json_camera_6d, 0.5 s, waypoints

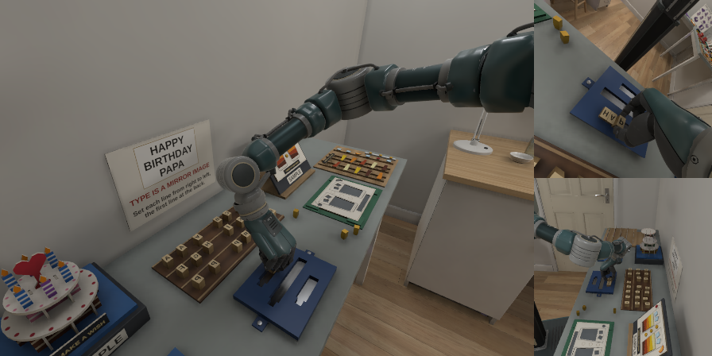R 12 189 573, -14 82 55, 84 39 -38, 8, tips 16 31 124, 15 63 125, 6 45 63, -10 43 56, -22 42 51. Base. Camera 1284, 1 -87 -49
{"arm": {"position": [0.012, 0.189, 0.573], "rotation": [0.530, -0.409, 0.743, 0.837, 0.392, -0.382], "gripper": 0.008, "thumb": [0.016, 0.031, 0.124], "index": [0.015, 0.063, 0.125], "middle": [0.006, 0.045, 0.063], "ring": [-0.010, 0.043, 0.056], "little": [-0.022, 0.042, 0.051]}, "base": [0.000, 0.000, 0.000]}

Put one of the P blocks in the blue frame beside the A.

{"arm": {"position": [0.015, 0.193, 0.575], "rotation": [0.531, -0.404, 0.745, 0.843, 0.344, -0.414], "gripper": 0.000, "thumb": [0.017, 0.041, 0.121], "index": [0.018, 0.053, 0.122], "middle": [0.006, 0.045, 0.063], "ring": [-0.011, 0.042, 0.056], "little": [-0.022, 0.042, 0.051]}, "base": [0.000, 0.000, 0.000]}
